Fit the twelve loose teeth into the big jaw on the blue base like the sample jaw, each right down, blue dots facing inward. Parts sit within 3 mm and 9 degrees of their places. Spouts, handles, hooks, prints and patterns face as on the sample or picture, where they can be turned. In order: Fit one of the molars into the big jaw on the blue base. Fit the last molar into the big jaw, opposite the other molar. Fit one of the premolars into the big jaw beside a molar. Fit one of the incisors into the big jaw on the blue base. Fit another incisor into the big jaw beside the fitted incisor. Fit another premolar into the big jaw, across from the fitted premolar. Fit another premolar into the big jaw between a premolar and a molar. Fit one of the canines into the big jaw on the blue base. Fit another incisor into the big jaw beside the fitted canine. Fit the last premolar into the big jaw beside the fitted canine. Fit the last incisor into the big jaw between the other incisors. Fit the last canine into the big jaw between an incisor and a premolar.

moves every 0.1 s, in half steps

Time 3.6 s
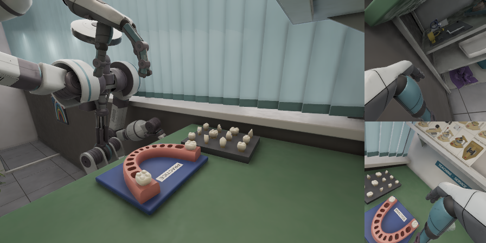C517 R460498363500600500594500467119t521486652i530630654m506630655e325472351 L472644508499600500406500533119t521513652i530370654m506370654e357623577

hold
B495499500
B484495500
B469490500
B455486500
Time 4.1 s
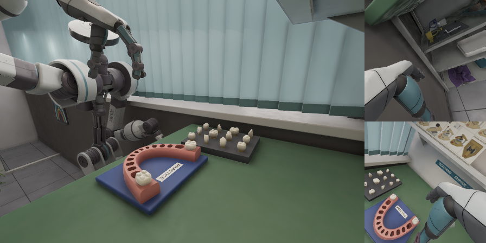C517 R454499363499600500594501467119t521486652i530630654m506630655e319471352 L464644508498600500406499533119t521513652i530370654m506370654e351623577

B447484499
B446484499
B452486500
B464489500
B479494500
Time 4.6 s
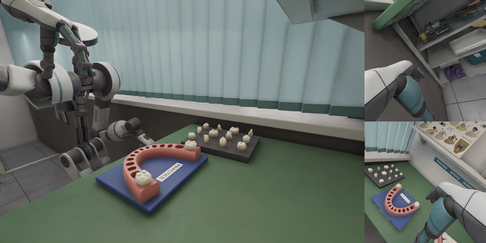C517 R424498365501600500594499466119t521486652i530630654m506630655e292472353 L436643510500600500406500533119t521514652i530370654m506370654e324623579

hold
hold
hold
hold
hold
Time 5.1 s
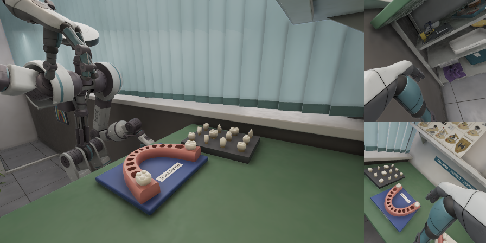C517 R426499365500600500594500467119t521486652i530630654m506630655e291472353 L438644510499600500406499533119t521514652i530370654m506370654e323623579

hold
hold
hold
hold
hold
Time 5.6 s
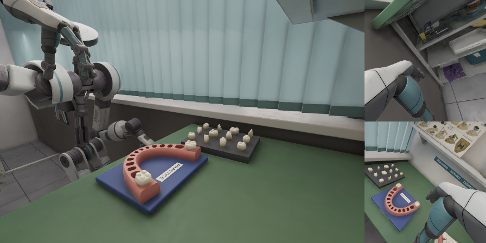C517 R426499365500600500594500467119t521486652i530630654m506630655e290472353 L437644510499600500406499533119t521514652i530370654m506370654e323623579

hold
Ri499500500m500494500
Ri496500500m500465495
Ri493500499m501435470
Ri493500499m502436449
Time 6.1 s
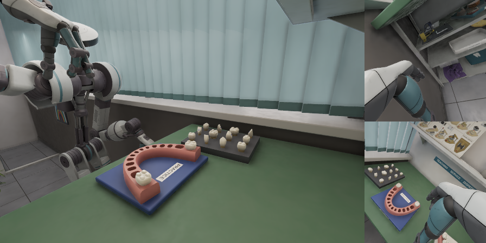C517 R425498365500600500594500466098t521486652i525629653m506580639e290472353 L437644510499600500406500533119t521514652i530370654m506370654e323623579

Rm503460446
Rm502486466
hold
Rm500499496
hold
Rm500500499
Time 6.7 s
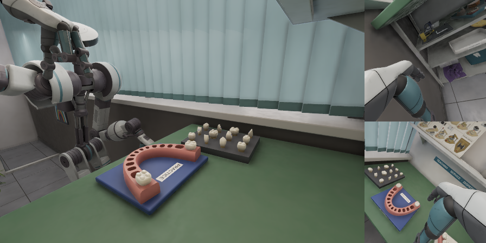C517 R425498365500600500594500467085t521486652i522629653m508554594e290472353 L437644510499600500406500533119t521514652i530370654m506370654e323623579

R499502498
R498502497
R495504494502502499500
R496504491502504499500
R495508489503504500500
